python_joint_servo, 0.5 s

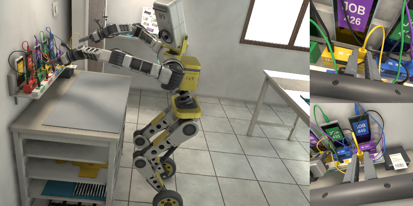R joints 110 49 -94 109 -134 69 72, 591 -204 317, 90 -4 -42, -5 -100 0, 11. L joints 101 -5 -115 47 -129 44 79, 738 -24 212, 91 -4 -42, -5 -100 0, 15. Torso joints 291. Base. Camera 291 1525 792, -11 -89 -45, -99 6 13
right.servo_j([1.926, 0.859, -1.636, 1.911, -2.333, 1.212, 1.254])
right.gripper.move(0.011)
left.servo_j([1.764, -0.080, -2.001, 0.821, -2.250, 0.775, 1.376])
left.gripper.move(0.015)
torso.move(0.291)
base.move(0.000, 0.000, 0.000)

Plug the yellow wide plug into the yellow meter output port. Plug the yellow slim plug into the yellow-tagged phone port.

right.servo_j([1.925, 0.858, -1.636, 1.911, -2.334, 1.211, 1.255])
right.gripper.move(0.000)
left.servo_j([1.763, -0.080, -2.002, 0.821, -2.253, 0.774, 1.379])
left.gripper.move(0.030)
